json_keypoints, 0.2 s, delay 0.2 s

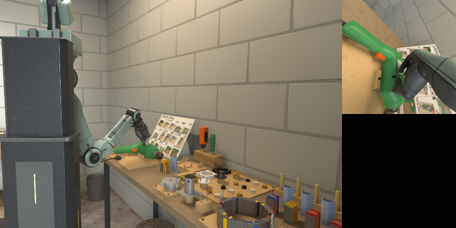R 504 -361 95, 9 -37 -93, 100 3 8, 8, tips 22 37 129, 24 76 131, 8 52 90, -14 49 79. Base. Camera -1029 -437 431, 99 -6 -9, -6 -100 1
{"arm": {"points": [493.1, -317.1, 206.6, 489.7, -361.4, 94.3, 517.8, -360.5, 96.6], "thumb": [22.4, 36.7, 128.9], "index": [23.8, 75.7, 130.8], "middle": [7.9, 52.2, 89.5], "ring": [-13.7, 48.6, 79.3]}, "base": [0.0, 0.0, 0.000]}

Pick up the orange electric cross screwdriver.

{"arm": {"points": [478.3, -352.5, 238.4, 475.0, -396.7, 126.0, 503.1, -395.8, 128.4], "thumb": [22.5, 36.7, 129.0], "index": [23.3, 75.6, 130.5], "middle": [7.8, 52.3, 89.7], "ring": [-13.7, 48.3, 79.2]}}
